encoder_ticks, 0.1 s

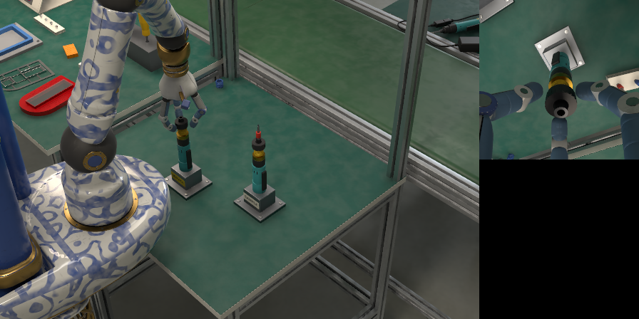R joints 16 15 43 132 -18 37 -87, 361 131 956, 1 0 -100, -61 79 0, 39, tips 0 -28 146, 24 14 147, -24 14 146. Torso joints 564. Base. Camera -393 -1131 2097, 45 61 -66, 79 -61 -3
2229,2224,2540,3549,1847,2474,1055,39,0,-28,146,24,14,147,-24,14,146,564,0,0,2048

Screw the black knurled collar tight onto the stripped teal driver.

2300,2248,2625,3548,1791,2486,791,39,0,-28,146,24,14,147,-24,14,146,564,0,0,2048
